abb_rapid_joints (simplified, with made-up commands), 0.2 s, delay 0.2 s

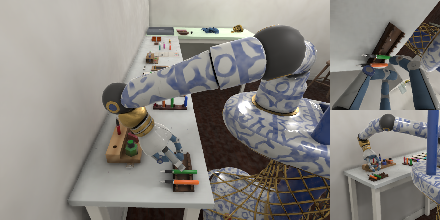R joints -79 71 -58 75 59 101 170, 302 373 56, -54 -20 -82, -73 -37 57, 25, tips 0 20 121, 18 10 146, -18 11 147. Torso joints 527. Base. Camera 193 695 471, 35 -75 -56, -90 -43 2
MoveAbsJ [-78.7,71.3,-57.9,75.2,58.5,101.2,169.8], v10, fine, tool0;
g_MoveTo 25.2;
Set_thumb [0.0,20.3,121.5];
Set_index [18.1,10.1,146.5];
Set_middle [-17.8,10.7,146.8];
Set_torso [527.3];
Set_base [0.0,0.0,0.0];

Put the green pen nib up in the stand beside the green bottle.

MoveAbsJ [-78.6,73.5,-56.7,74.9,60.1,99.2,169.6], v80, fine, tool0;
g_MoveTo 24.7;
Set_thumb [0.0,20.2,122.0];
Set_index [18.0,10.1,146.5];
Set_middle [-17.6,10.4,146.8];
Set_base [-0.1,-0.1,0.0];
